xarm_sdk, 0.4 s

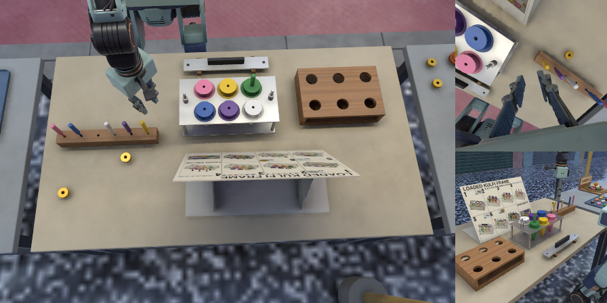R 433 16 177, 0 1 -100, 75 -66 -1, 31. Base. Camera 866 207 1022, -32 2 -95, 5 100 1
arm.set_servo_cartesian([432.5, 16.3, 176.9, -179.6, -0.2, 48.4])
arm.set_gripper_position(189)
base.move(0.0, 0.0, 0.0)

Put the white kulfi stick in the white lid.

arm.set_servo_cartesian([457.5, -80.2, 159.3, -179.7, -0.3, 49.0])
base.move(0.0, 0.1, 0.0)
